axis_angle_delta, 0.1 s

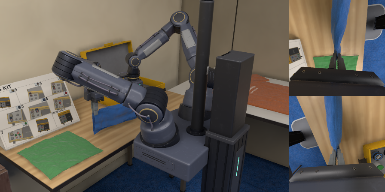R 421 -110 138, 0 0 -100, 98 -20 0, 4. L 468 126 138, 0 0 -100, -98 19 0, 4. Base. Camera -553 1018 778, 58 -72 -38, -78 -62 0

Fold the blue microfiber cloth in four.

right position: -1.4 0.9 0.0; rotation: 0.00 0.01 -1.00 9.0; gripper: 0.6
left position: 2.2 0.0 0.0; rotation: 0.02 -0.03 -1.00 9.1
base: 0.0 0.0 0.0
